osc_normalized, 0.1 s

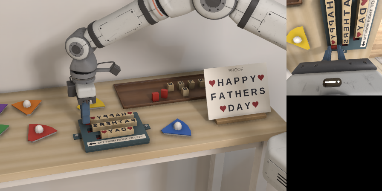R 550 504 39, 1 1 -100, -97 22 -1, 19. Base. Camera -492 886 743, 76 -41 -50, -47 -88 1

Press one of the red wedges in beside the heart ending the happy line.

[0.000, 0.000, 0.000, 0.000, 0.000, 0.000, 0.39, 0.000, 0.000, 0.000]
